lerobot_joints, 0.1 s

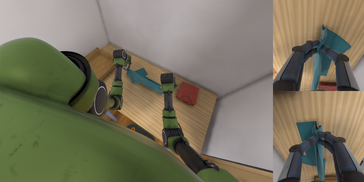R joints -36 17 97 -22 -81 -147, 538 56 151, 0 0 -100, -100 1 0, 0, tips 0 -9 145, 12 5 146, -12 3 145. L joints 29 13 104 18 -81 154, 541 435 152, -1 0 -100, 100 0 -1, 0, tips 0 12 145, 12 -5 147, -12 -5 146. Torso joints 671. Base. Camera 87 37 857, 38 25 -89, 55 -84 0
{"right_j1.pos": -35.6, "right_j2.pos": 17.3, "right_j3.pos": 97.5, "right_j4.pos": -22.4, "right_j5.pos": -81.4, "right_j6.pos": -147.2, "right_grip.pos": 0, "right_thumb_x.pos": 0.0, "right_thumb_y.pos": -8.5, "right_thumb_z.pos": 144.6, "right_index_x.pos": 11.5, "right_index_y.pos": 5.1, "right_index_z.pos": 146.4, "right_middle_x.pos": -11.5, "right_middle_y.pos": 3.2, "right_middle_z.pos": 145.2, "left_j1.pos": 28.8, "left_j2.pos": 12.9, "left_j3.pos": 103.9, "left_j4.pos": 18.3, "left_j5.pos": -81.2, "left_j6.pos": 154.1, "left_grip.pos": 0, "left_thumb_x.pos": 0.0, "left_thumb_y.pos": 11.7, "left_thumb_z.pos": 145.2, "left_index_x.pos": 11.5, "left_index_y.pos": -5.0, "left_index_z.pos": 147.2, "left_middle_x.pos": -11.5, "left_middle_y.pos": -5.4, "left_middle_z.pos": 146.2, "t1.pos": 671.2, "forward.pos": 0.0, "left.pos": 0.0, "turn_left.pos": 0.0}

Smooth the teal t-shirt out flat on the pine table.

{"right_j1.pos": -34.3, "right_j2.pos": 20.4, "right_j3.pos": 96.3, "right_j4.pos": -21.7, "right_j5.pos": -82.6, "right_j6.pos": -149.0, "right_grip.pos": 0, "right_thumb_x.pos": 0.0, "right_thumb_y.pos": 13.2, "right_thumb_z.pos": 132.1, "right_index_x.pos": 11.5, "right_index_y.pos": -13.1, "right_index_z.pos": 137.1, "right_middle_x.pos": -11.5, "right_middle_y.pos": -11.8, "right_middle_z.pos": 137.0, "left_j1.pos": 27.7, "left_j2.pos": 16.2, "left_j3.pos": 102.6, "left_j4.pos": 17.7, "left_j5.pos": -82.7, "left_j6.pos": 155.6, "left_grip.pos": 0, "left_thumb_x.pos": 0.0, "left_thumb_y.pos": -11.9, "left_thumb_z.pos": 132.5, "left_index_x.pos": 11.5, "left_index_y.pos": 15.0, "left_index_z.pos": 137.2, "left_middle_x.pos": -11.5, "left_middle_y.pos": 11.6, "left_middle_z.pos": 137.4, "t1.pos": 671.2, "forward.pos": 0.1, "left.pos": 0.0, "turn_left.pos": 0.0}
